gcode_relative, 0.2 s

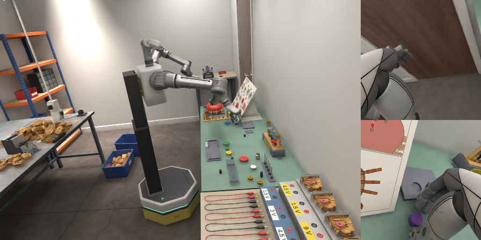R 620 -248 22, 0 0 -100, 47 -88 0, 32, tips 14 25 134, 25 73 136, 6 74 135, -11 44 71. L 556 438 173, 0 0 -100, -98 -18 0, 104, tips 6 38 115, 25 -142 112, 7 -143 113, -11 -143 109. Base. Camera -164 -1786 807, 20 90 -38, 95 -27 -15

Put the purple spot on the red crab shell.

T1 G91 G1 X0.3 Y0.2 Z-2.2 A0.0 B0.0 C0.0 S24.1
T1 M100 (thumb) 0.4 3.7 0.0
T1 M100 (index) 0.0 -3.1 0.0
T1 M100 (middle) 0.0 -3.2 0.0
